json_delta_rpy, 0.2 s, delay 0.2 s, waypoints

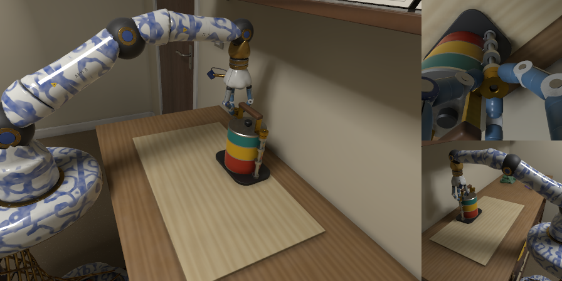R 690 33 203, 5 0 -100, 96 29 5, 20, tips 0 -17 146, 19 4 146, -13 11 145. Base. Camera 242 -639 589, 39 74 -54, 90 -44 5

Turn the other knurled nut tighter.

{"arm": {"position": {"x": 0.5, "y": 2.1, "z": 1.4}, "rotation": {"roll": 0.0, "pitch": -0.1, "yaw": -0.2}, "grip": 0.03, "thumb": {"thumb_x": 1.0, "thumb_y": 20.4, "thumb_z": -11.2}, "index": {"index_x": -35.7, "index_y": 0.6, "index_z": -18.3}, "middle": {"middle_x": 17.5, "middle_y": -24.3, "middle_z": -17.3}}, "base": {"forward": 0.1, "left": 0.2, "turn_left": 0.1}}
